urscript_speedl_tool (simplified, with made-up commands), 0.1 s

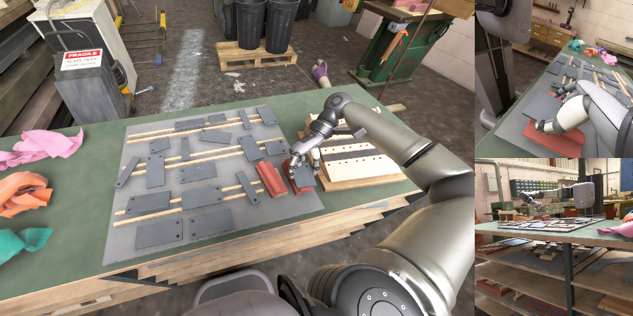R 183 435 274, 8 84 -54, -99 -1 -16, 36, tips 13 6 104, 12 70 105, 5 38 53, -9 36 47. Base. Head -14 53. Camera 1346, 0 80 61, 100 0 0

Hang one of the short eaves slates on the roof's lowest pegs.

speedl(in_tool([-0.003, 0.001, -0.001, 0.00, 0.00, 0.00]), a=5)
rq_move(190)
set_thumb([0.000, 0.000, 0.000])
set_index([0.000, 0.000, 0.000])
set_middle([0.000, 0.000, 0.000])
set_ring([0.000, 0.000, 0.000])
set_base([-0.004, -0.272, 0.00])
set_head([0.00, 0.00])
